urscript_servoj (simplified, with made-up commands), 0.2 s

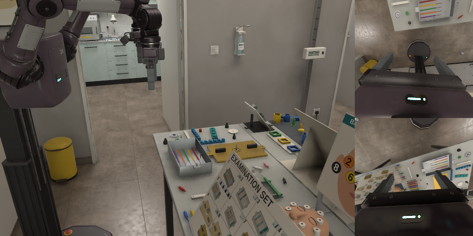R joints 144 21 -137 82 -78 51 136, 533 -202 451, 0 0 -100, 0 100 0, 110. L joints 153 24 -131 100 -75 53 152, 457 152 471, 0 0 -100, 0 -100 0, 110. Torso joints 858. Base. Camera 619 -1179 709, 0 93 -38, 100 -1 -3
right: servoj([2.5091, 0.3674, -2.3895, 1.4377, -1.3580, 0.8887, 2.3682])
right: rq_move(0)
left: servoj([2.6780, 0.4148, -2.2797, 1.7416, -1.3025, 0.9312, 2.6555])
left: rq_move(0)
set_torso([0.858])
set_base([0.000, 0.000, 0.0000])

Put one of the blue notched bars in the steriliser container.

right: servoj([2.4977, 0.3572, -2.3983, 1.4164, -1.3553, 0.8952, 2.3566])
left: servoj([2.6679, 0.4028, -2.2844, 1.7248, -1.3002, 0.9338, 2.6494])
set_base([0.014, -0.010, 0.0099])
